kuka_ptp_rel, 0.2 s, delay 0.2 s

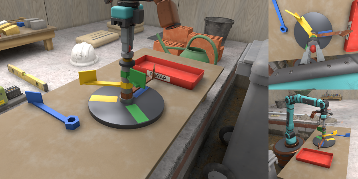R joints 12 10 86 0 84 155, 749 -152 421, 0 0 -100, 21 -98 0, 19. Base. Camera 346 300 618, 55 -67 -50, -76 -65 3

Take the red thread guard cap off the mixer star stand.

PTP_REL {A1 0.52, A2 -0.37, A3 -1.02, A4 0.00, A5 1.40, A6 -0.52}
GRIP(0.0)
